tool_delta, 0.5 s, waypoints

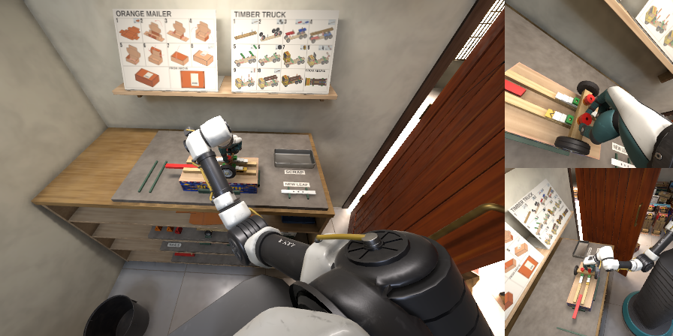R -97 501 544, 0 100 -1, 17 1 99, 9, tips 17 29 124, 15 63 125, 7 44 71, -10 40 62, -21 40 56. Base. Head -33 46. Camera 689, 0 72 69, 100 0 0

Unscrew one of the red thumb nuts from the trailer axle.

R501500500499500369491t498514496i502485496m500500495r500500496l500501497 B500500500
